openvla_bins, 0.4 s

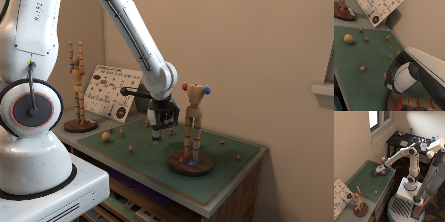R -38 106 898, -4 96 29, 11 -29 95, 0, tips 24 56 155, 26 76 157, 10 63 92, -15 59 83, -31 59 75. Base. Camera 435, 4 -96 -29

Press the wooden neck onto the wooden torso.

130 62 109 129 130 128 0 128 130 127 129 126 127 128 129 126 128 128 127 127 128 126 128 128 128
